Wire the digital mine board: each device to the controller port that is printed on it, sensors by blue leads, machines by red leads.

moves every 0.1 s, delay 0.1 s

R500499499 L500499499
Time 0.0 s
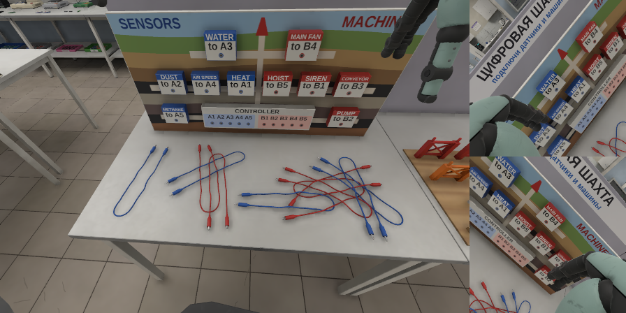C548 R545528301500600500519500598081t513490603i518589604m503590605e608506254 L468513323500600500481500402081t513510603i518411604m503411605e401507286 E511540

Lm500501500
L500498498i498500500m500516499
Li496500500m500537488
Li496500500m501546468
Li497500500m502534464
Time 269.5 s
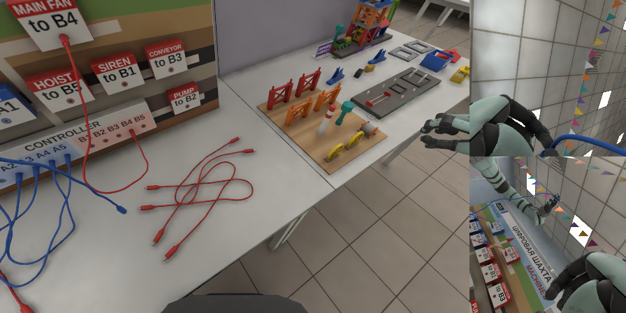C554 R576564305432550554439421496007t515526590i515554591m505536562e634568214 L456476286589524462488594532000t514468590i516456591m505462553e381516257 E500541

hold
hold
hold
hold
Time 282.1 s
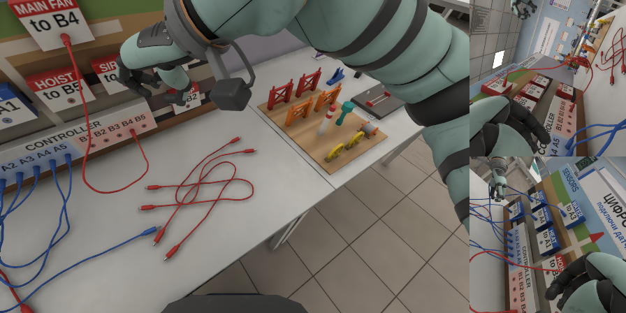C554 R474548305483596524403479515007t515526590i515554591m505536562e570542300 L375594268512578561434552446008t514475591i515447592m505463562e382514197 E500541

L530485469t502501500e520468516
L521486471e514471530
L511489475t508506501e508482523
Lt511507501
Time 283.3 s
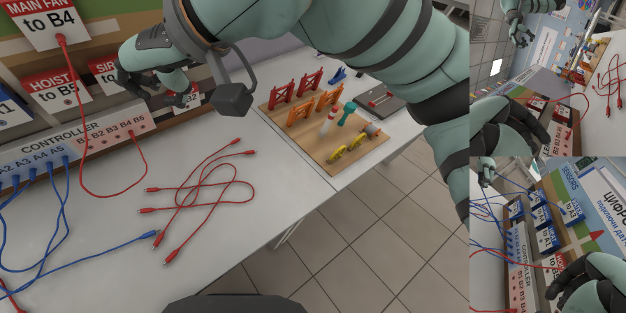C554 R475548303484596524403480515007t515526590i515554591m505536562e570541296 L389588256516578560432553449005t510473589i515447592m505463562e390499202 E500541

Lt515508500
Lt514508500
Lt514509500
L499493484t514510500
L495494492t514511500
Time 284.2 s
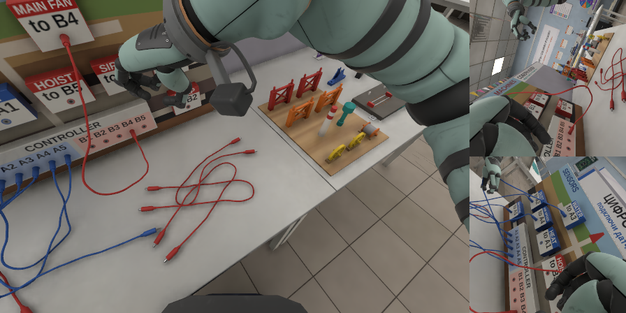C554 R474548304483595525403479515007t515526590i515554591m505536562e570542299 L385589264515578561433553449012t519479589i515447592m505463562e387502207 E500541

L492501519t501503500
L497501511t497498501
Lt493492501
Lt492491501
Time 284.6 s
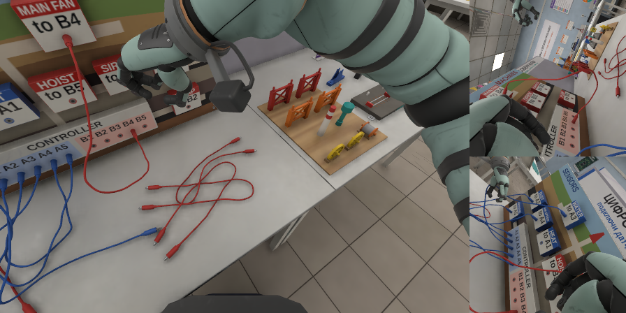C554 R474548305483596524403479515007t515526590i515554591m505536562e570542300 L380590272513578561434553447016t523484589i515447592m505463562e384505211 E500541

Lt494493500
hold
hold
hold
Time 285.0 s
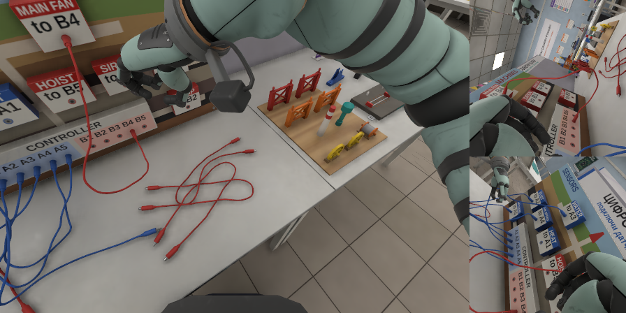C554 R474548305483596524403479515007t515526590i515554591m505536562e570542300 L380590272513578561434553447008t515475590i515447592m505463562e384505211 E500541

hold
hold
E504500
E523500
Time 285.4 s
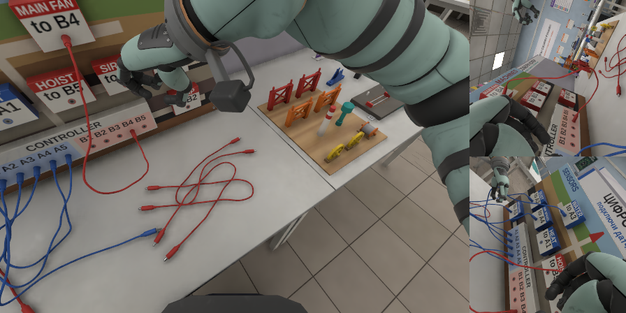C554 R474548305483596524403479515007t515526590i515554591m505536562e570542300 L380590272513578561434553447007t515474590i515447592m505463562e384505211 E500541

E553500
E586500
E612500
E625500
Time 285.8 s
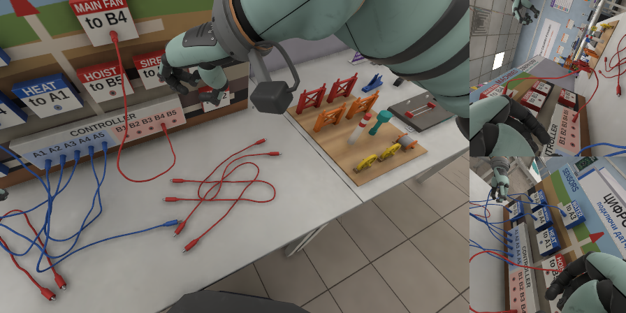C553 R494548309490596528410479538007t515526590i515554591m505536562e586542281 L395590300527578556423553464007t515474590i515447592m505463562e384505240 E514541

E622500
E603500
E572500
hold
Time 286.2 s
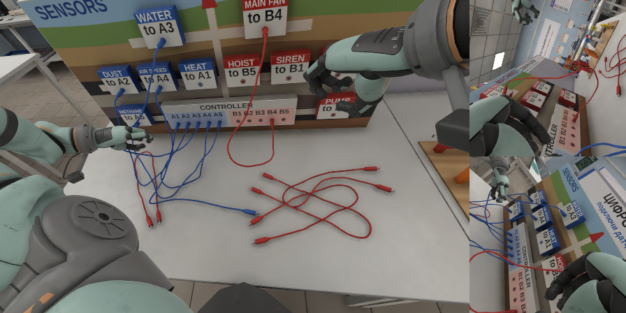C550 R531549303503596529436479574007t515526590i515554591m505536562e601543238 L439591339549578538415553502007t515474590i515447592m505463562e402506290 E541541

hold
hold
hold
hold
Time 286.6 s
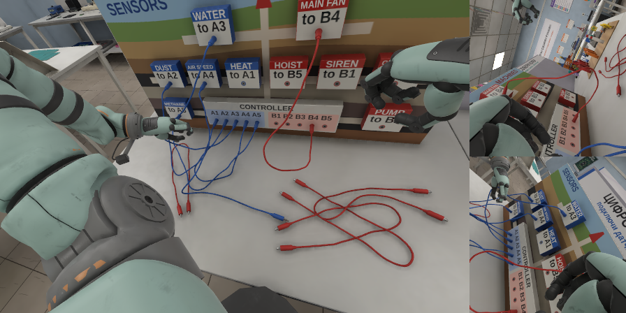C549 R541550298507596529447479582007t515526590i515554591m505536562e601544224 L454592347554578531416553514007t515474590i515447592m505463562e411506303 E549541

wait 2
L503493492500507500500
L508489485500513500500
L515489478500516500500
L522490472500517500500
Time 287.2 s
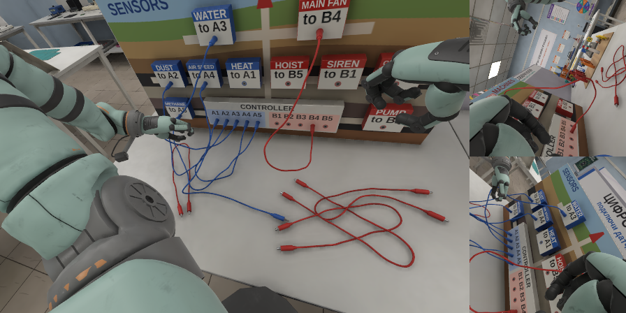C549 R541550298507596529447479582007t515526590i515554591m505536562e601544224 L457589342558578524419553525007t515474590i515447592m505463562e412505301 E549541

L526492470500516500500
L527494471500514500500
L522496475500511500500
L516498481500507499500
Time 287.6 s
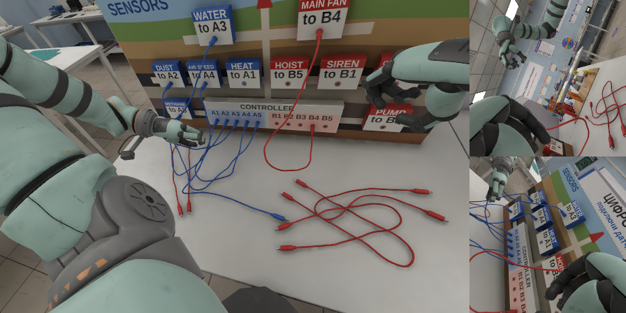C549 R541550298507596529447479582007t515526590i515554591m505536562e601544224 L468587330561578511426552542007t515474590i515447592m505463562e413503300 E549541

L509499490
L502498496500501500500
L500498498
hold
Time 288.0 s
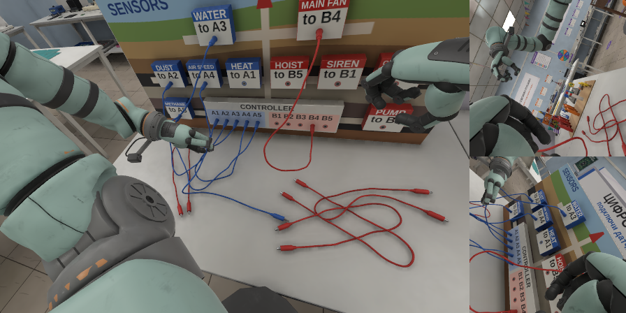C549 R541550298507596529447479582007t515526590i515554591m505536562e601544224 L472587326562578508428552546007t515474590i515447592m505463562e413503300 E549541

L501499498500502500500
L506500495502508502500
L513501491505516504500
L519503488507523505500
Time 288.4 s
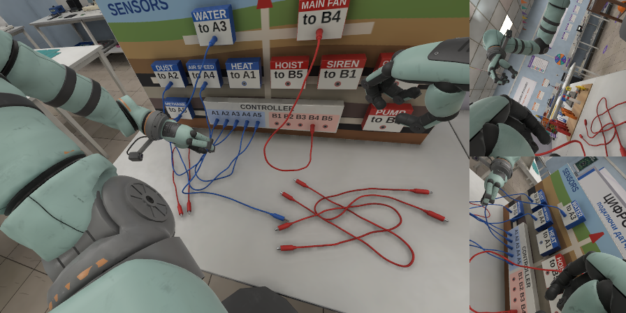C549 R541550298507596529447479582007t515526590i515554591m505536562e601544224 L473587325561579505430551550007t515474590i515447592m505463562e414503301 E549541

L523504486509527506500
L524504485510528505500
L524504485511528503500
L523506484511528502500
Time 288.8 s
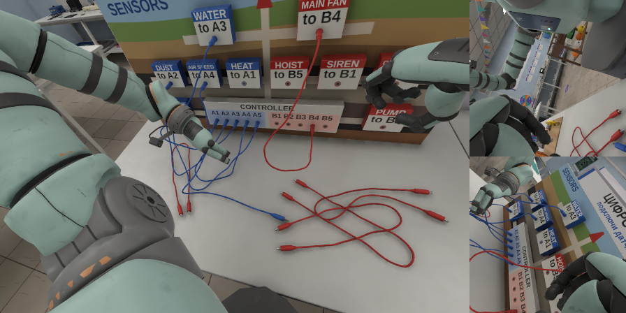C549 R541550298507596529447479582007t515526590i515554591m505536562e601544224 L482590319554584493452537580007t515474590i515447592m505463562e415507308 E549541

L523507484511528501500
L523508484511529500500
L522510484511529498500
L522515485511528496500
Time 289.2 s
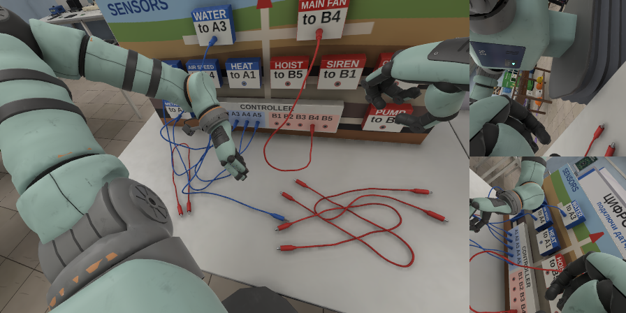C549 R541550298507596529447479582007t515526590i515554591m505536562e601544224 L494594312546587484498519598007t515474590i515447592m505463562e417526325 E549541

L522521486511527496500e514579534
L520532487510525496500
L518540488508522496500
L511536492505513497500
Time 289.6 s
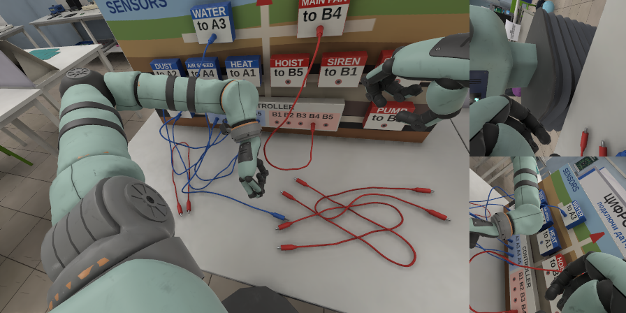C549 R541549298507596529447479582007t515526590i515554591m505536562e601543224 L503606305544587478538504593007t515474590i515447592m505463562e426556336 E549541

L503528495502505498500
L499515497
L499503499501500500500
hold
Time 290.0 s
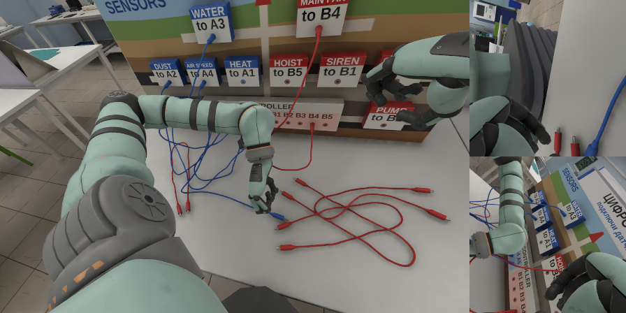C549 R540549298507596529447479582007t515526590i515554591m505536562e601543224 L505616304545586477545501589007t515474590i515447592m505463562e428562337 E549541

hold
L501512498
L501525497
L501525497
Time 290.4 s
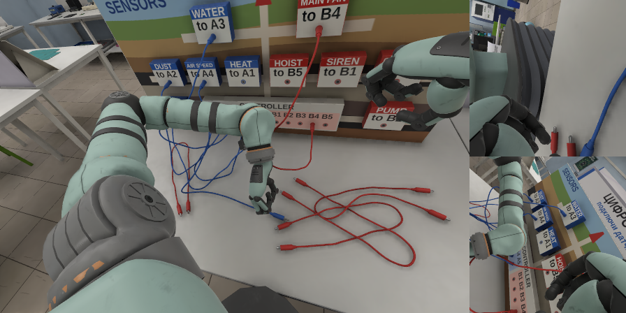C549 R541549298507596529447479582007t515526590i515554591m505536562e601543224 L505621304544587477545500589007t515474590i515447592m505463562e429565337 E549541

L500520498
L500515498
L500511498
L500506499
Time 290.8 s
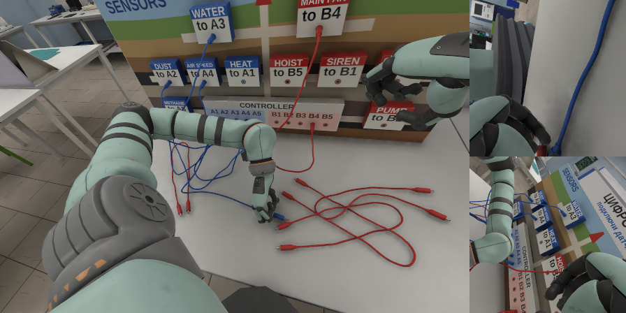C549 R541549298507596529447479582007t515526590i515554591m505536562e601543224 L505629304544587477545501589007t515474590i515447592m505463562e430569336 E549541

hold
Lt500500499i501503499
Lt500495498i501507497m500500498
Lt501491496i502511495m500500497
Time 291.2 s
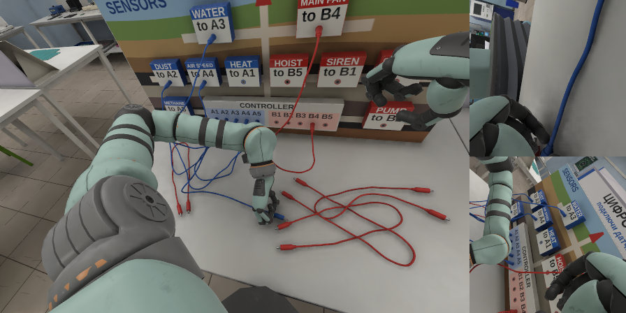C549 R541549298507596529447479582007t515526590i515554591m505536562e601543224 L505631304544587477545500589007t515474590i515447591m505463562e430570337 E549541

L500498499t501491496
L500489498t501495499i501505499m500500497
L500479498t500499501i500502501
L500469499m500500497
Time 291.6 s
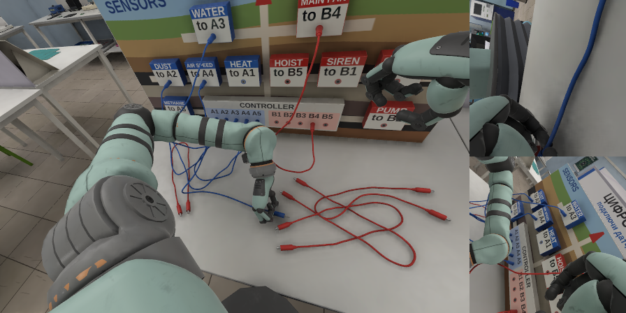C549 R541549298507596529447479582007t515526590i515554591m505536562e601543224 L505628304544587477545500589000t515469588i516454589m505463558e429568337 E549541

L500463499t500498500i500503500
L500464499t500496499i500504499m500500498
L500470499t501494498i501505498m500500498
L500482499t501493497i501507497m500500498
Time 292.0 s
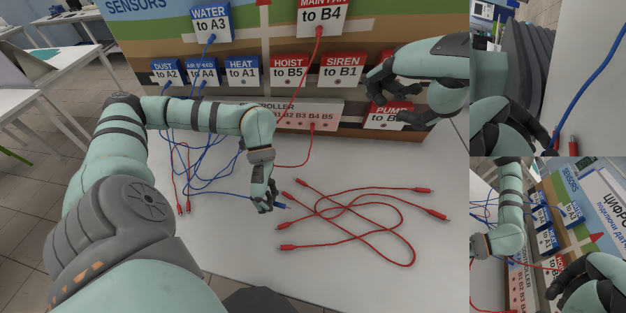C549 R541549298507596529447479582007t515526590i515554591m505536562e601543224 L505615304544587478545500589000t515469589i516454591m505463556e428561337 E549541

Lt501492496i502508496m500500498
Lt501491496i502509495m500499498
Lt501489495i501510494
hold
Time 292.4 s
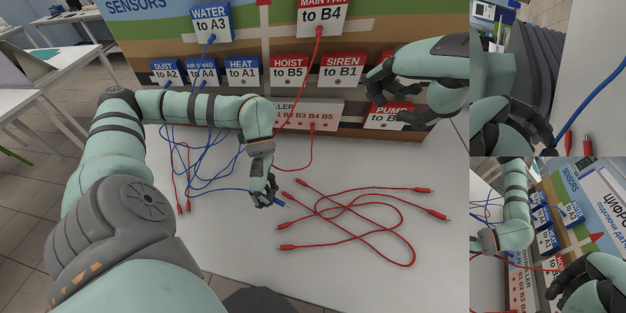C549 R541549298507596529447479582007t515526590i515554591m505536562e601543224 L505611304544587477545500589000t515468589i519456591m506463553e428559337 E549541

hold
L500499498
hold
hold
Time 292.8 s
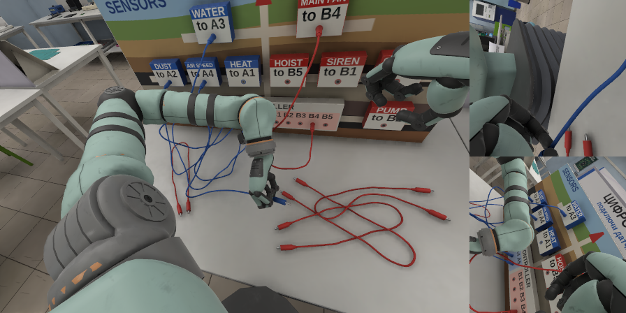C549 R541549298507596529447479582007t515526590i515554591m505536562e601543224 L505611304544587477545500589000t514468589i516455591m506462552e428559337 E549541

hold
hold
hold
hold
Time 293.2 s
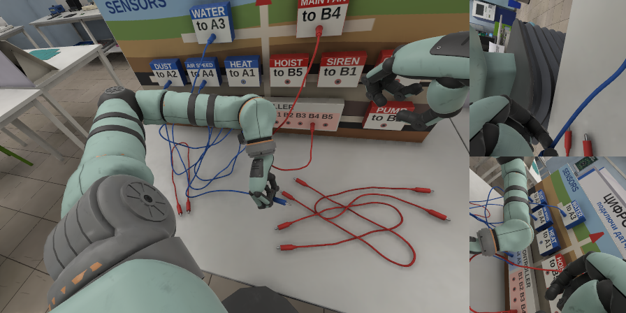C549 R541549298507596529447479582007t515526590i515554591m505536562e601543224 L505611304544587477545500589000t514468589i516455591m506462552e428559337 E549541

R500497500 L499480499500499500500
R501496501501500500500 L498460500500497500500
R501495501 L497450504498493502500
R501494502502500500500 L495446508497487503500
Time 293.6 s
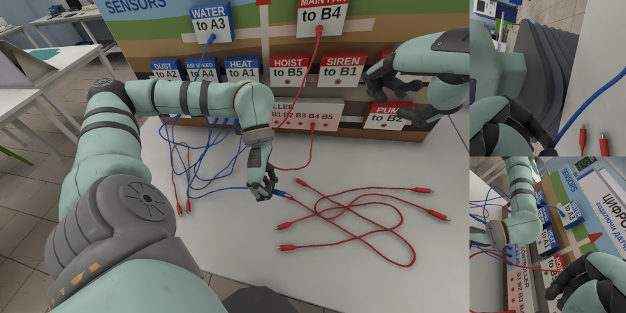C549 R541548299507595529447479582007t515526590i515554591m505536562e600543224 L505597305544587479540502592000t514468589i516455591m506462552e425550336 E549541

R501493504502500501500 L493451513495480504500
R501493504502500501500 L491460517493474505500
R502492505503500501500 L490471519491472505500
R502491506503501501500 L490480519491471505500e491445469
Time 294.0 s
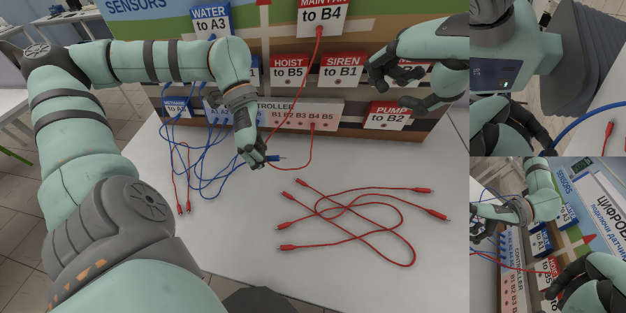C549 R541545301506595532447476581007t515526590i515554591m505536562e600543225 L502581311545588486510511599000t514468589i516455591m506462552e418533329 E549541

R502491506503501501500 L490487520491471503500e495458472
R502492506503500501500 L489492521491471502500
R502493506503500501500 L489496521491472501500
R502492505503500501500 L490496522491472500500
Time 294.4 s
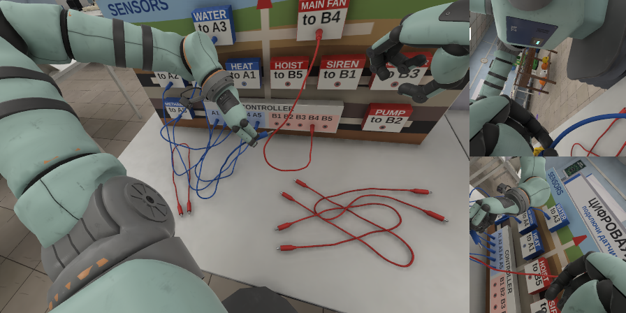C549 R543543305505593536448472580007t515526590i515554591m505536562e600543226 L498578322545589493466524591000t514468589i516455591m506462552e416513316 E549541

R501493504 L490498523491472499500
R501493503502501501500 L490499523492472498500
R501494503 L491500525492471497500
R501495502502500500500 L492501527492472496500
